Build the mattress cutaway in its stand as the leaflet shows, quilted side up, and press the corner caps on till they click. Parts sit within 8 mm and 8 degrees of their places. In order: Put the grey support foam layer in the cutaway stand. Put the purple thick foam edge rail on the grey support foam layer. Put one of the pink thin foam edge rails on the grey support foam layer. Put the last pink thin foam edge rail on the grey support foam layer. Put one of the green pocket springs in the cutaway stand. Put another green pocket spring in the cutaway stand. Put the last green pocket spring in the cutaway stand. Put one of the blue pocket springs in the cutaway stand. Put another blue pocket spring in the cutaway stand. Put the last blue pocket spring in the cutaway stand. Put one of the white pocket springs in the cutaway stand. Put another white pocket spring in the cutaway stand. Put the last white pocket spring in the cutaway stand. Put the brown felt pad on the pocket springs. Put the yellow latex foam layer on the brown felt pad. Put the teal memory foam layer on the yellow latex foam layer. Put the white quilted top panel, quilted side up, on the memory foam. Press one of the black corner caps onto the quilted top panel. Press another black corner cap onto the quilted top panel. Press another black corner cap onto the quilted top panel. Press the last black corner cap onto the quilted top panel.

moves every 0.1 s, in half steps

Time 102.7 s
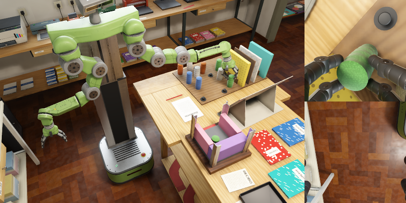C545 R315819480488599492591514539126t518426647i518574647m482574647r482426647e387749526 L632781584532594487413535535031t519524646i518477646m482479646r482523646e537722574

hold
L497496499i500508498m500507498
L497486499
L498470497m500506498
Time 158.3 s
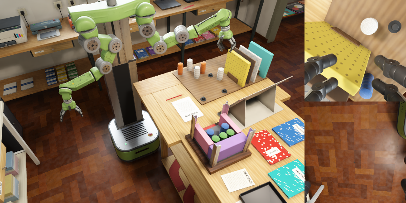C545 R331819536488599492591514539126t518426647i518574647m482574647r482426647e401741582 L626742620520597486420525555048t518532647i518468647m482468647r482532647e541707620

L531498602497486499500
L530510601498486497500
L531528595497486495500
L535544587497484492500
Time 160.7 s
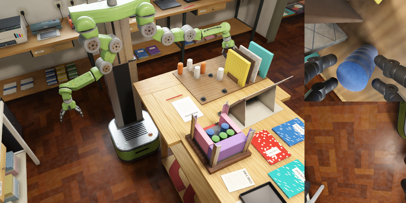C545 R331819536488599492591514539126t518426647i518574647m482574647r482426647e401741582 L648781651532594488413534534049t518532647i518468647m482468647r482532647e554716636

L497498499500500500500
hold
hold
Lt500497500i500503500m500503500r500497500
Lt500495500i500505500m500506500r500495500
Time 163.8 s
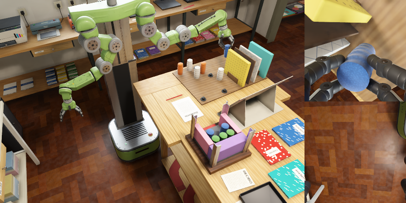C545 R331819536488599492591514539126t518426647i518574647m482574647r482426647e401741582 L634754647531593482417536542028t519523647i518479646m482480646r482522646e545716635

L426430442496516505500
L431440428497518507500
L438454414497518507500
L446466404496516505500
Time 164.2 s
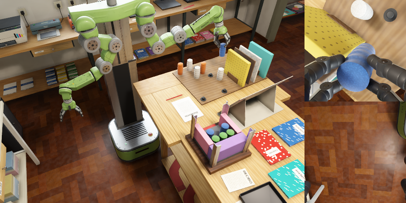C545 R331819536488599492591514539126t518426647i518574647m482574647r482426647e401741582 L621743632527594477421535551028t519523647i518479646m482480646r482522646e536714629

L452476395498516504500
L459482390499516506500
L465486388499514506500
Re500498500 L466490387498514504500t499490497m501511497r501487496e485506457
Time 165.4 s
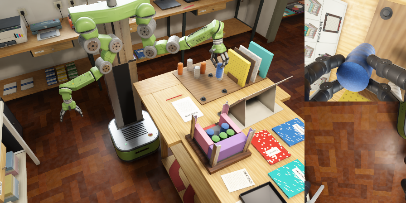C545 R331819536488599492591514539126t518426647i518574647m482574647r482426647e401740582 L601739562517594470437534570028t519522647i518478646m482479646r482521646e526717601

L464500391497510499500
L463500389497510499500
L462498391496510498500
L463500392496510498500
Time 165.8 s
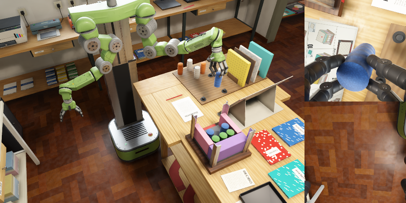C545 R331819536488599492591514539126t518426647i518574647m482574647r482426647e401740582 L594740539515594468442535574028t519522647i518478646m482479646r482521646e524718592

L463498392496510498500
L463500392496510498500
L463500392495510496500
L463502392497510495500
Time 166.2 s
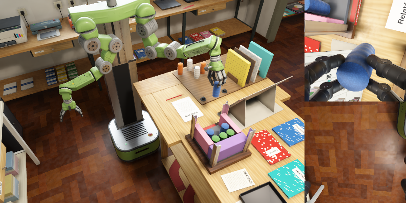C545 R331819536488599492591514539126t518426647i518574647m482574647r482426647e401740582 L587740516514593465448537577028t519522647i518478646m482479646r482521646e523717582

L463500392497510495500i501511498m501512497r501487496
L464500391495510493500
L467500392494510495500i501511497m501512497r501487496
L470502389493508493500
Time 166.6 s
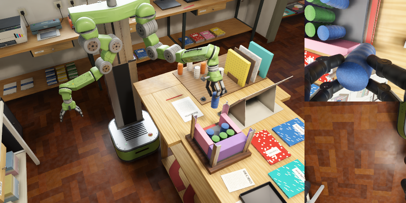C545 R331819536488599492591514539126t518426647i518574647m482574647r482426647e401740582 L580741493515592463455540580028t519522646i518478646m482479647r482521646e523715570

L473500390494508492500
L476502390494508492500
L480500397494508492500
L484500406494508492500
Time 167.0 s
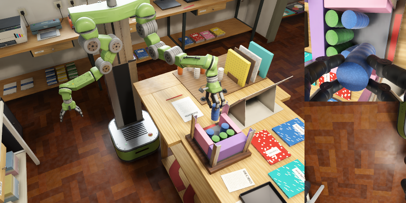C545 R331819536488599492591514539126t518426647i518574647m482574647r482426647e401740582 L576742471517590460461544581028t519522647i518478646m482479647r482521646e522710557

L490498432494506492500i501512497m501512496r501487496
L493498458495504493500i501512497m501512496r501487496
L498498482i501511497m501512496r501487496
Li501512497m501512496r501488496
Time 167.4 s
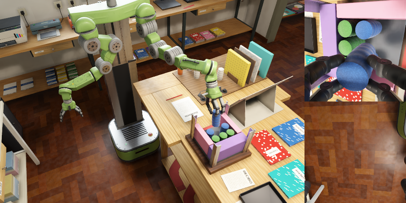C545 R331819536488599492591514539126t518426647i518574647m482574647r482426647e401740582 L575742462519589458465546581028t519522647i518478646m482479647r482521646e522706551

Li501512497m501512496r501488496
Li501512497m501512496r501488496
Li501512496m501512496r501487495
Li501512496m501512496r501487495
Li501512497m501512496r501488496
L501498504i501511497m501512496r501488496
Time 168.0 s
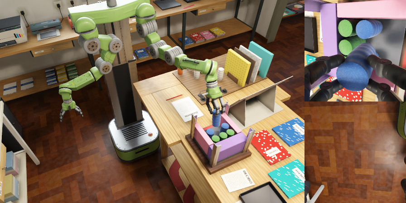C545 R331819536488599492591514539126t518426647i518574647m482574647r482426647e401740582 L575742462519588457465547581028t519522647i518478646m482479647r482521646e522706551

Li501511497m501512496r501488496
Li501512497m501512496r501488496
Li501512497m501512496r501488496
Li501512497m501512496r501488496
L498506501t499490496i501512496m501512496r501488496
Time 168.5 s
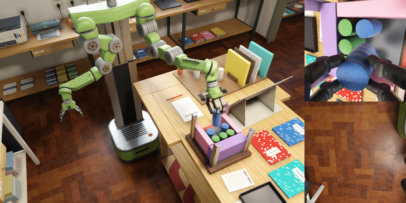C545 R331819536488599492591514539126t518426647i518574647m482574647r482426647e401740582 L575742462519588457465547581028t519522646i518478646m482479647r482521646e522706552

L497516502i501512496m501512496r501488496
L498536504503500501500i501512496m501512496r501488496
L499558503504498499500i501511497m501512496r501488496
L499576503504498499500i501511497m501512496r501488496
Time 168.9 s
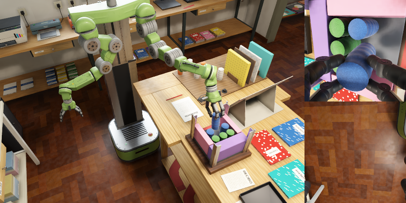C545 R331819536488599492591514539126t518426647i518574647m482574647r482426647e401740582 L575751463519589459464545582028t519522646i518478646m482479647r482521646e522709552

L497586502506500501500i501511497m501512496r501488496
L499578498507500500500i501511497m501512496r501488496
L501560494i501511497m501512496r501488496
L505540487i501511497m501512496r501488496
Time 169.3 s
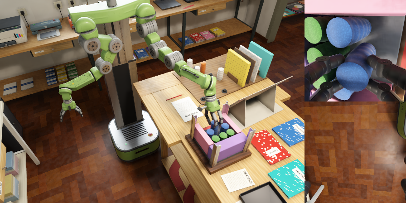C545 R331819536488599492591514539126t518426647i518574647m482574647r482426647e401740582 L576767462519591463464541584028t519522646i518478646m482479647r482521646e522714550

L506528481i501511497m501512496r501488496
L507516478i501511497m501512496r501488496
L506510484i501511497m502512496r501488496e506462481
L503502491t499490497i501511497m502512496r501488496
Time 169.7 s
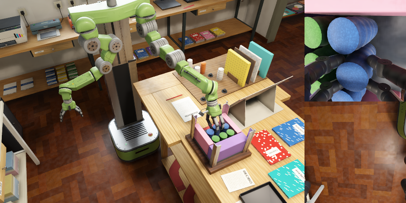C545 R331819536488599492591514539126t518426647i518574647m482574647r482426647e401740582 L578770457519591463464541584028t519522646i518478646m482479647r482521646e524709546

L499500498i502512497m502512496r501488496
Li502512497m502512496r501488496
Li502512497m502512496r502488496
Li502512496m502512496r502488496
Lt500495498i501506498m501506498r501494498
Lt500500499i500501500m500501500r500499500
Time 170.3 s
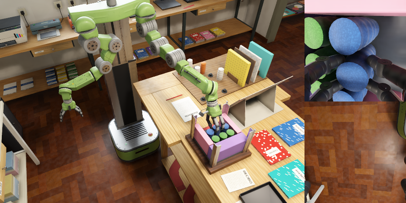C545 R331819536488599492591514539126t518426647i518574647m482574647r482426647e401739582 L577770457519591463464542584029t519523646i518478646m482479647r482521646e524707546

Lt500501500i500499500m500499500r500501500
Lt500501500i500499500m500499500r500502500
Lt500502500i500498500m500498500r500503500
Lt500503500i500497500m500497500r500503500
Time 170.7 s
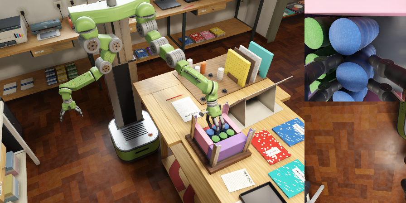C545 R331819536488599492591514539126t518426647i518574647m482574647r482426647e401739582 L577770457519591463464542584033t519525646i518476646m482476647r482524646e524707546

Lt500508500i500492500m500490499r500507500
Lt500505500i500492500m500490499
Li500495500m500494499r500505500
Li500499500m500499500
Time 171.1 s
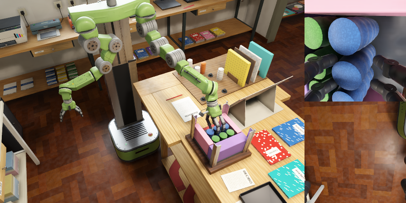C545 R331819536488599492591514539126t518426647i518574647m482574647r482426647e401739582 L577771457519591463464542584046t519531646i518468647m482468646r482530646e524707546

hold
hold
Lm500501500
hold
L498496504
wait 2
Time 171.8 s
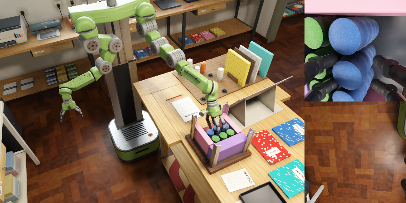C545 R331819536488599492591514539126t518426647i518574647m482574647r482426647e401739582 L577770457519591463464542584046t519531646i518469647m482469646r482531646e524707546

hold
L496486505t500506500i500494500m500494500r500506500
L496472508t500509500i500492500m500492500r500509500
L494450516e495500511
L495434528503500501500e496502515
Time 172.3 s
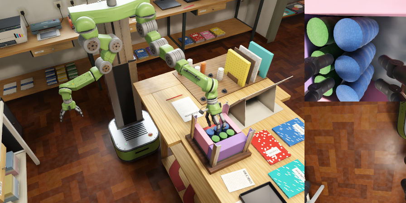C545 R331819536488599492591514539126t518426647i518574647m482574647r482426647e401739582 L577765458519591463464542584060t519538646i518462647m482462646r482538646e523708547

Re500500500 L498426550503502501500e498506528
L502430574504504502500
L507440592505504504500
L513450600507502503500
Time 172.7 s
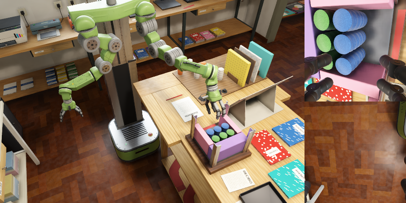C545 R331819536488599492591514539126t518426647i518574647m482574647r482426647e401739582 L577751471518592464466540585063t519539646i518461646m482461646r482539646e522710556

L516462605507502503500
L519472606507502503500
L523482608508502504500
L526488608
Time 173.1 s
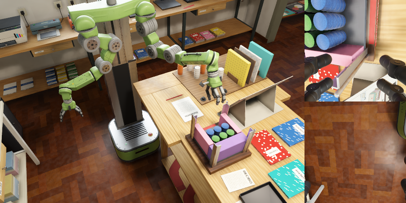C545 R331819536488599492591514539126t518426647i518574647m482574647r482426647e401739582 L581745493516593467466537587063t519539646i518461646m482461646r482539646e522713568

L530496608506500505500
L533502608508500504500
L535508607508500504500
L536512606508500504500
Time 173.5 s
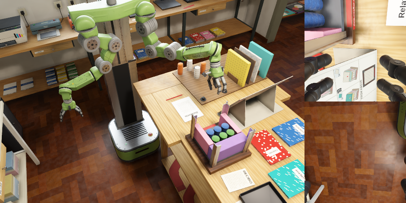C545 R331819536488599492591514539126t518426647i518574647m482574647r482426647e401739582 L587745514514594470466533588063t519539646i518461646m482461646r482539646e523715579

L536514606506500505500
L535514604505500504500
L535516604507498503500
L535518604507498503500
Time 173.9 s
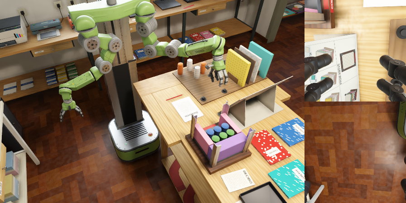C545 R331819536488599492591514539126t518426647i518574647m482574647r482426647e401739582 L595749536512596474465529589063t519539646i518461646m482461646r482539646e525717588

L535520604505500504500
L534520603505500504500e514512539
L534518603506498501500e514512539
L531520602506498501500e513510537
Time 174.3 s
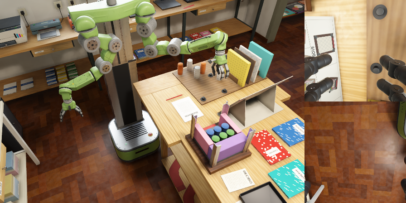C545 R331819536488599492591514539126t518426647i518574647m482574647r482426647e401740582 L601753555509597476464525590063t519539646i518461646m482461646r482539646e528719596

L532520604506498501500e514508539
Re500500500 L530522603504498502500e518510536
Re500498500 L530522603504498502500e520510537
L528522602506498501500
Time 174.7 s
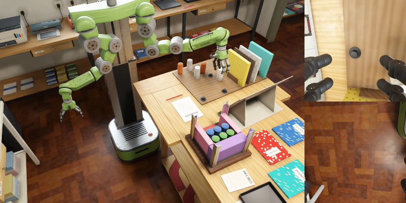C545 R331819536488599492591514539126t518426647i518574647m482574647r482426647e401740582 L609758578508597479462522590063t519539646i518461646m482461646r482539646e531721605

L528524602
L528524602504498499500
L526526594506498501500
L522526582
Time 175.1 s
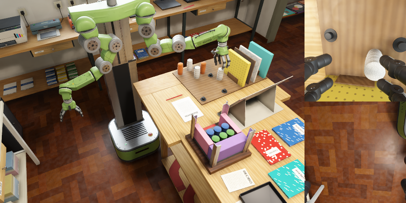C545 R331819536488599492591514539126t518426647i518574647m482574647r482426647e401740582 L614763597507598482461520590063t519539646i518461646m482461646r482539646e536722612

L514524556
L505520533504500499500
L502510513
L499502503502498499500
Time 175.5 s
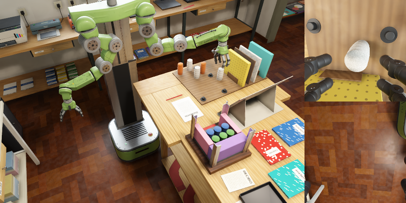C545 R331819536488599492591514539126t518426647i518574647m482574647r482426647e401740582 L617768608507599484461517591063t519539646i518461646m482461646r482539646e538723615

hold
hold
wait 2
L497498499
L496498498
